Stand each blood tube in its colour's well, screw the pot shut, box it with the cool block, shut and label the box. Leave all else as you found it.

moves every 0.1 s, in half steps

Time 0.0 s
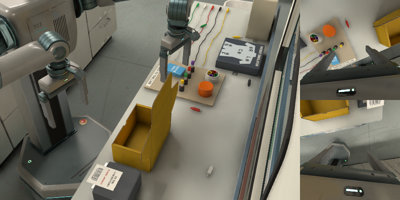C544 R434706447500600500435500424128e361650404 L526709505500600500435500424128e537655589

R498498502 L500498502500500500480
L507504516
L521512539500498500460
R500498502 L538522566500494500470
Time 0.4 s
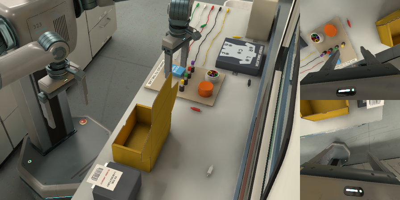C544 R434706446500600500435500424128e361650404 L528710508500600500435500424078e537655591

L552530591500492500462
L561536605500492500500
L565540610500492500481
L560536603500492500500e494522597
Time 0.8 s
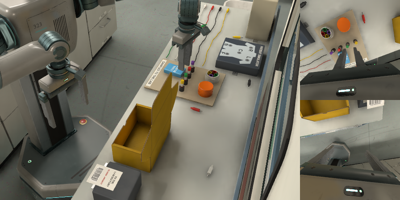C544 R434705447500600500435500424128e361650404 L538717525500600500439500421030e538661607

L552532589
L537520562500496498500
L520512534
L506504513
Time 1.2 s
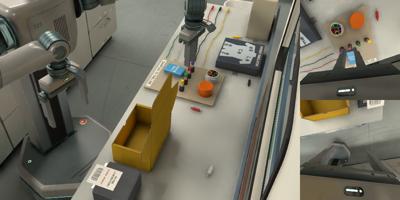C544 R434705447500600500435500424128e361650404 L544720534500600500441500420030e537663619

L499500504
hold
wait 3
L498496502
L496494501
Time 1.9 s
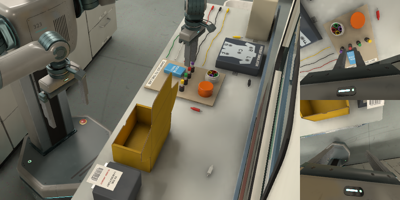C544 R434705447500600500435500424128e362650404 L544720535500600500441500420030e537663619

hold
hold
hold
L498502500
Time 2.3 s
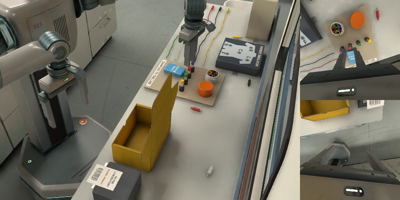C544 R434705447500600500435500424128e362650404 L544720535500600500441500420030e537663619

L500514500
L500530498
L502540498
L500540498
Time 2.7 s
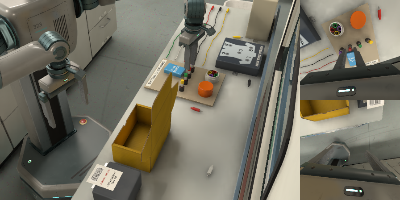C544 R434706447500600500435500424128e361650404 L544725534500600500441500420030e537665619

L498528500
L498514502
hold
hold
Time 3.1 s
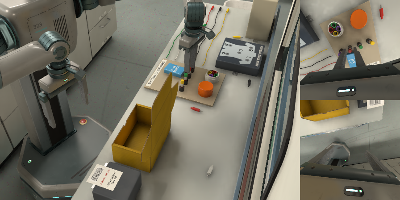C544 R434705447500600500435500424128e362650404 L544728534500600500441500420030e537666619

L498498500500500500481
hold
hold
L498498502
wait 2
L498476502
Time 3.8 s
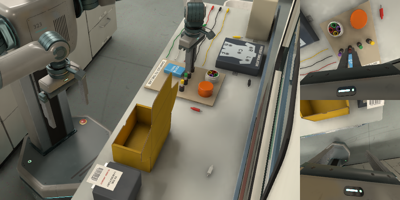C544 R434705447500600500435500424128e361650404 L544728534500600500441500420014e537666619

L500452500
L504420499
L516406499
L547422501
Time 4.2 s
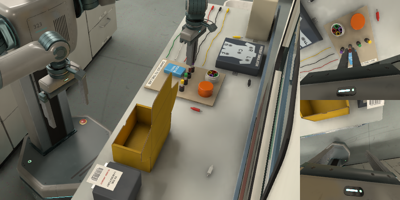C544 R434705447500600500435500424128e362650404 L545718534500600500441500420014e537663618

L579450501e503480476
L604478499e503488472
L612492499
L598498498
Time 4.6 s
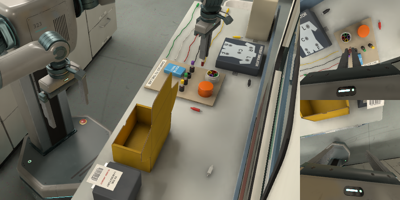C544 R434706447500600500435500424128e362649404 L560712534499600500441500420014e537660614

L579498501
L549498501
hold
hold
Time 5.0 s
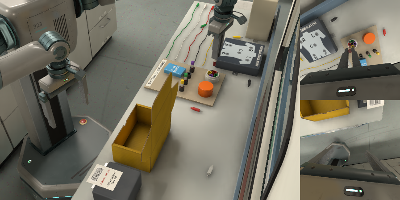C544 R434706447500600500435500424128e361649404 L570712534500600500441500420014e538660611

L500498500
hold
hold
L500520498
L500540498
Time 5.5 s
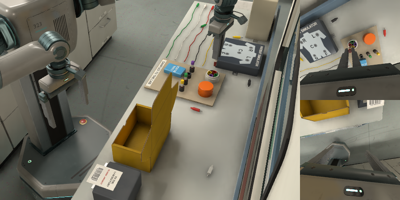C544 R434705447500600500435500424128e361649404 L571712534500600500441500420014e538660611

L500556498
L500560500
L500558500
L498552502
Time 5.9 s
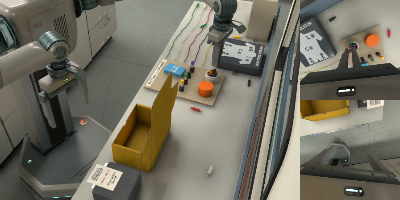C544 R434706447500600500435500424128e361649404 L571722533500600500441500420014e538665611

L498536500
hold
hold
hold
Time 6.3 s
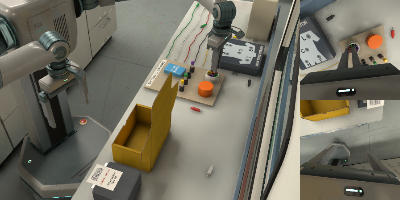C544 R434705447500600500435500424128e361649404 L571727533500600500441500420014e538667612

L498498502500500500506
Le499492496
L498494502
L498474502
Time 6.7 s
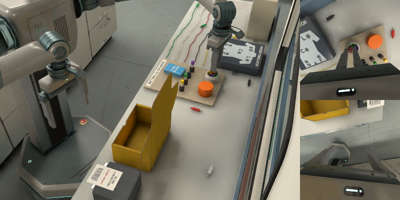C544 R434706447500600500435500424128e361650404 L571727533500600500441500420020e538666612

L491452504500500500504
L464448518
L432460534500500500504
L405480549
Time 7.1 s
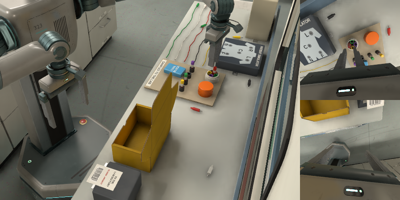C544 R434705447500600500435500424128e361650404 L567720535500600500441500420028e537663615

L394494555
L402502553
L418504544500500502500e488502551
L448504527
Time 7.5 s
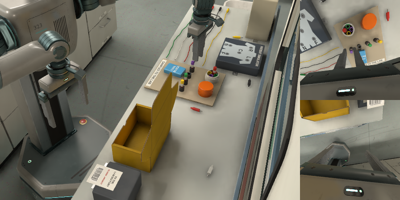C544 R434705447500600500435500424128e361650404 L552720544501600500441500420028e535664627

L471502513500500502503
hold
hold
L498498502
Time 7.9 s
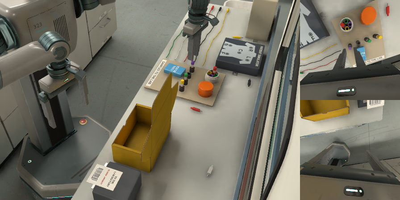C544 R434706447500600500435500424128e362650404 L548720545500600500441500419031e535664629

hold
hold
hold
L498514498
L501530496
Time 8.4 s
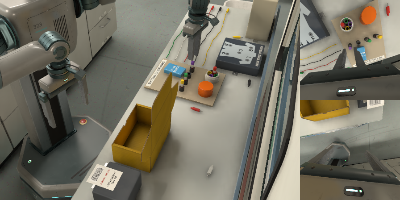C544 R434705447500600500435500424128e362650404 L548720545500600500441500419031e534664629

L501542496
L500540498
L498528500
hold
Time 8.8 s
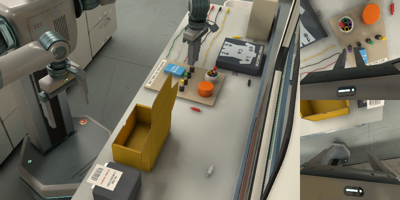C544 R434706447500600500435500424128e362650404 L549727545500600500441500420031e535667629

hold
hold
L498498502500500500481
hold
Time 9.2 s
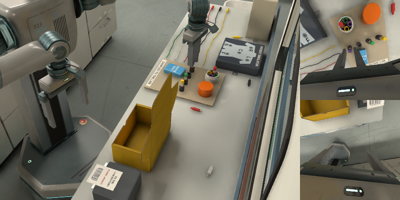C544 R434705447500600500435500424128e362650404 L549728545500600500441500420016e535667629

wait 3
L498498500
hold
hold
L498468500
L500438498
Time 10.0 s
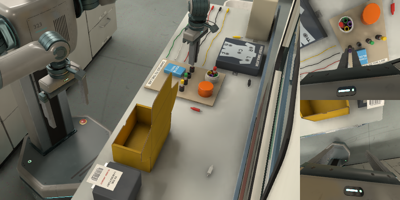C544 R434706447500600500435500424128e362650404 L549726545500600500441500420014e535667629

L513410486
L530404469500500500497
L558430442e515466419
L578460421e517474399
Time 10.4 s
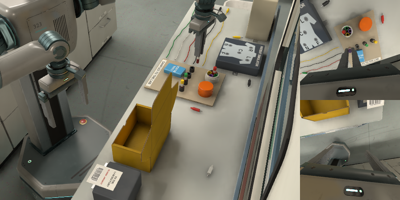C544 R434705447500600500435500424128e362650404 L555712539499600500441499420014e536662623

L582486420e516484393
L572496430e512492407
L545498456e505494440
L523498478
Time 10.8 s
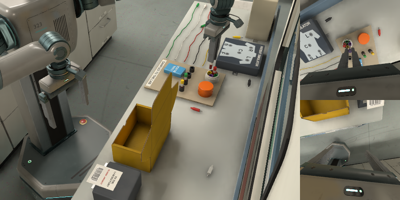C544 R434706447500600500435500424128e362649404 L566712528499600500441499420014e538659608

hold
hold
hold
hold
hold
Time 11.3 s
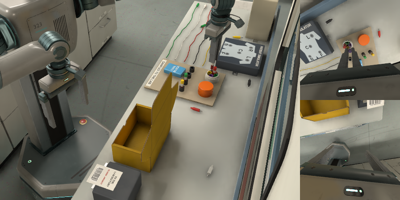C544 R434705447500600500435500424128e361650404 L567712528500600500441500420014e538659607

L498520500
L496540497
L496556497
L498560498
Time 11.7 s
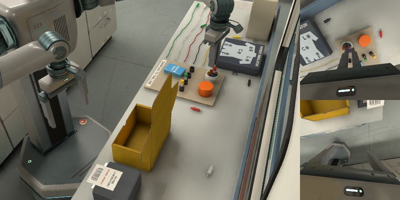C544 R434705447500600500435500424128e361650404 L566718527500600500441500420014e538662607

L498558502
L498552502
L498536502
hold
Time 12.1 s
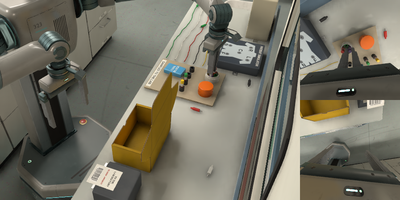C544 R434705447500600500435500424128e361650404 L566726527500600500441500420014e539666608

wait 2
L498498502
hold
L498498502500500500507
hold
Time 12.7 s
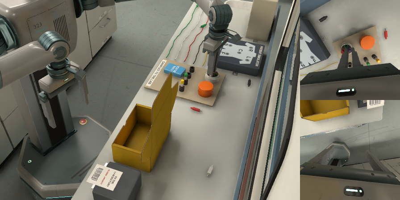C544 R434705447500600500435500424128e361650404 L566727527500600500441500420021e539667608

hold
hold
L498486502
L498464502
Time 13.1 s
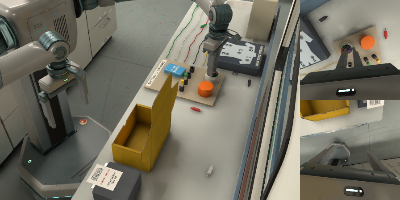C544 R434706447500600500435500424128e361650404 L566726527500600500441500420021e539666608

L479450494
L446452482500500500503
L414466469500500500505e499478484
L395484462
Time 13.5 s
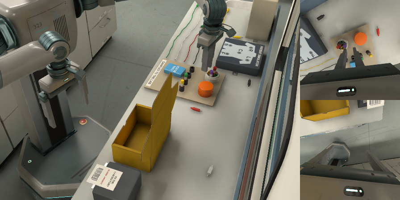C544 R434705447500600500435500424128e361650404 L558719524500600500441500419026e538663607

L386496458500500500503
L382502457
L389502461
L404502468
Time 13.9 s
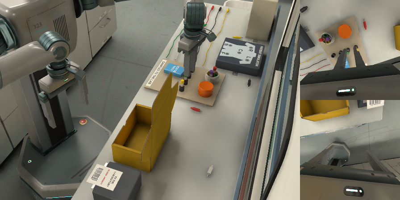C544 R434706447500600500435500424128e361650404 L540720517500600500441500419029e539662603

L431502477
L459500488
hold
hold
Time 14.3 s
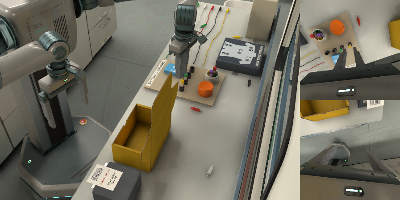C544 R434706447500600500435500424128e362650404 L533720515500600500441500419029e539662599

hold
L500498502500500500500
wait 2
L500514500
L500530498
L500542498
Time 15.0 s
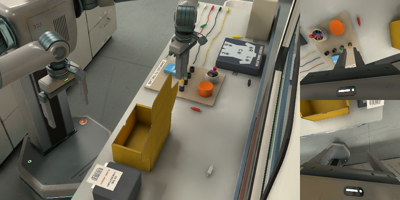C544 R434705447500600500435500424128e361650404 L533722515500600500441500419029e539663599

L500542498e501518492
L500530500e501510496
hold
hold
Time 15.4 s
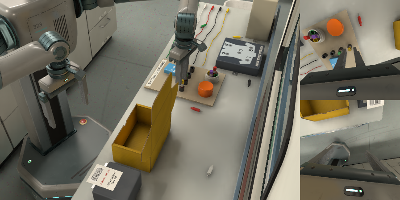C544 R434706447500600500435500424128e361650404 L534728514500600500441500419029e539665599

hold
hold
L498498502500500500483
hold
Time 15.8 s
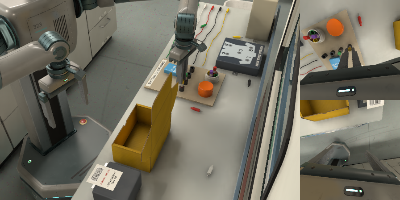C544 R434706447500600500435500424128e361650404 L533728514500600500441500419014e539665599

hold
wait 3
L500468500
L502438502
L516410511
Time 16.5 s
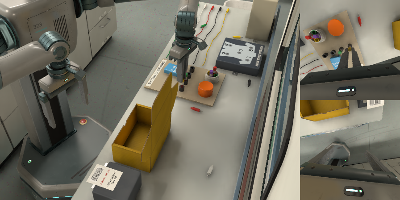C544 R434706447500600500435500424128e361650404 L534724514500600500441500419014e539664599

L534404525
L567430545
L592460562
L612486576e498502555
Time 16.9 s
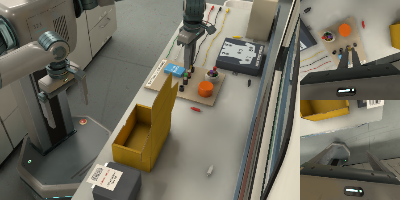C544 R434706447500600500435500424128e361650404 L543712520500600500441500419014e538659604

L616496577e496504552
L605500571e496502542
L586500559
L554498537
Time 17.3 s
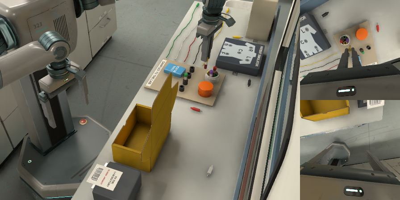C544 R434706447500600500435500424128e361650404 L560712531499600500441499419014e537660612

L527498519
hold
hold
hold
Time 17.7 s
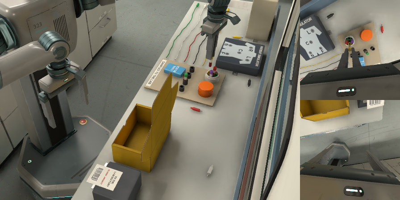C544 R434706447500600500435500424128e361650404 L564712534500600500441500419014e537660613

L498518500
L500538500
L500556500
L498560500
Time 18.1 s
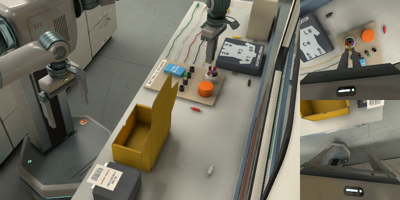C544 R434705447500600500435500424128e361650404 L564718534500600500441500419014e538662614

L498558500
L498552502
L498536502
hold
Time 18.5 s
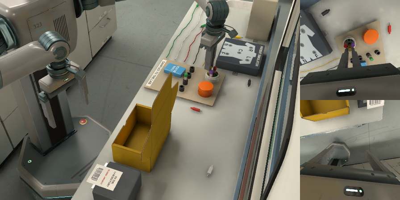C544 R434705447500600500435500424128e361650404 L564726534500600500441500419014e538667614

hold
hold
hold
L498498500500500500506
hold
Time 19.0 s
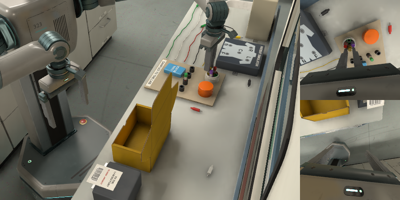C544 R434705447500600500435500424128e361650404 L564727534500600500441500419020e538667614

hold
hold
L498484502
L496462501
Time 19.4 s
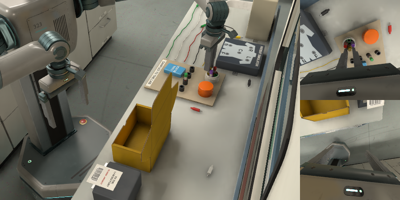C544 R434706447500600500435500424128e361650404 L564726534500600500441500419020e538667614

L479448492500500500504
L445454477e501478482
L413470463500500500504e500478478
L392488455
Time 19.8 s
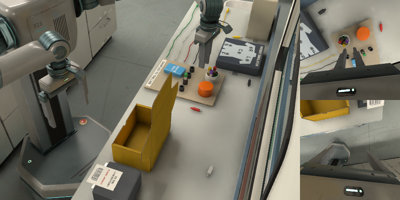C544 R434706447500600500435500424128e361649404 L556719530500600500441500419028e538663613

L394500458
L407502462
L434502473
L460500486
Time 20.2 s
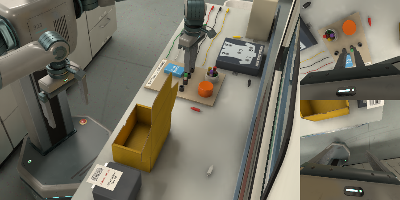C544 R434705447500600500435500424128e361650404 L542720524500600500441500419028e538662609

L481500494500500500503
hold
hold
hold
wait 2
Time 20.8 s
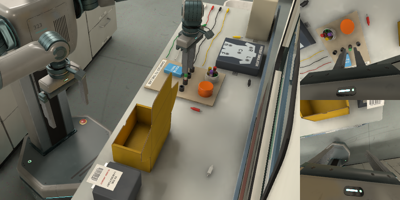C544 R434706447500600500435500424128e362650404 L540720523500600500441500419031e538663608

L500514500
L502528500
L502540500
L502540500
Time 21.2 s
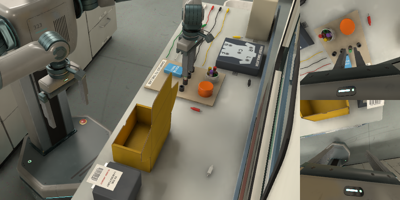C544 R434706447500600500435500424128e361650404 L541725523500600500441500419031e538664608

L500530500
hold
hold
hold
L498498502500500500480
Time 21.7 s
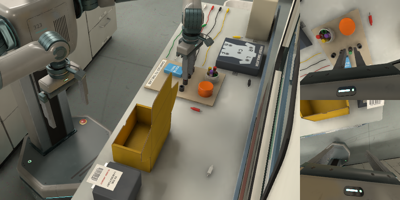C544 R434706447500600500435500424128e361650404 L541728523500600500441500419031e539666608

hold
hold
hold
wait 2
L498472502
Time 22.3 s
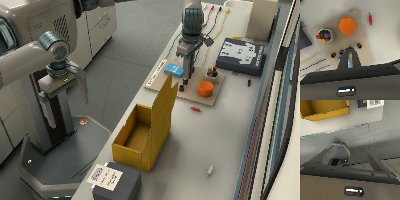C544 R434706447500600500435500424128e361650404 L541728523500600500441500419014e539666608

L500444502
L512414502
L529404506e496452489
L565426510
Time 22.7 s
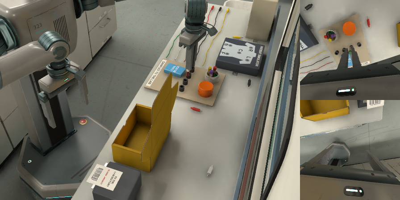C544 R434705447500600500435500424128e361650404 L544715523500600500441500419014e538662607

L597456514
L621484519
L627496518
L615498518
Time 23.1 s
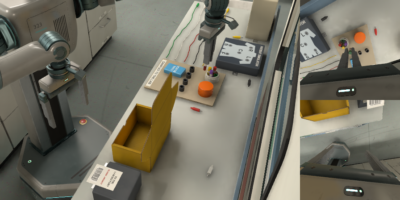C544 R434706447500600500435500424128e361650404 L563712526499600500441500419014e538659606

L593498516
L559498511
hold
hold
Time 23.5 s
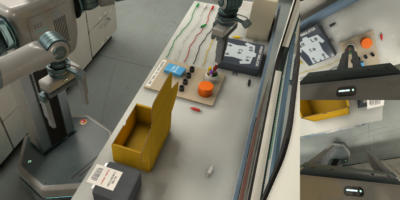C544 R434706447500600500435500424128e361650404 L573712527500600500441500419014e538660604

hold
hold
L498518498
L498538498
L498556498e502524500
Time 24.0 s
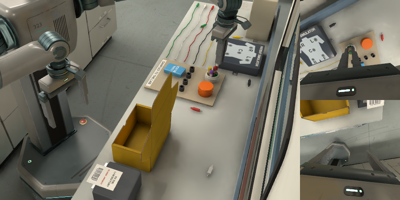C544 R434705447500600500435500424128e361650404 L573714527500600500441500419014e538661604

L498560500e502522502
L498558500
L498552502
L498538502
